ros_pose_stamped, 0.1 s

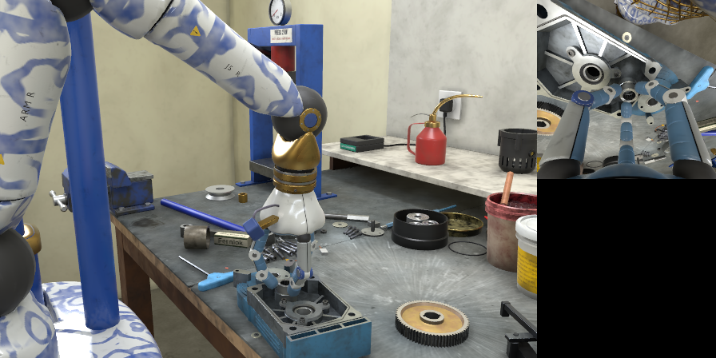R 110 387 59, -11 0 -99, -98 16 11, 25, tips 0 -17 148, 20 11 147, -19 11 147. Camera 691 -1 393, -83 51 -25, 52 85 -1
pose: {position: {x: 0.1095, y: 0.3871, z: 0.0594}, orientation: {x: 0.649, y: -0.759, z: -0.036, w: 0.041}}
gripper: {position: 0.0251}
thumb: {thumb_x: 0.0000, thumb_y: -0.0167, thumb_z: 0.1476}
index: {index_x: 0.0202, index_y: 0.0109, index_z: 0.1472}
middle: {middle_x: -0.0190, middle_y: 0.0110, middle_z: 0.1470}

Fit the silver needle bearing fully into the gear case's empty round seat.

pose: {position: {x: 0.1094, y: 0.3870, z: 0.0596}, orientation: {x: 0.649, y: -0.759, z: -0.041, w: 0.038}}
gripper: {position: 0.0086}
thumb: {thumb_x: 0.0000, thumb_y: -0.0137, thumb_z: 0.1466}
index: {index_x: 0.0142, index_y: 0.0069, index_z: 0.1462}
middle: {middle_x: -0.0150, middle_y: 0.0100, middle_z: 0.1460}
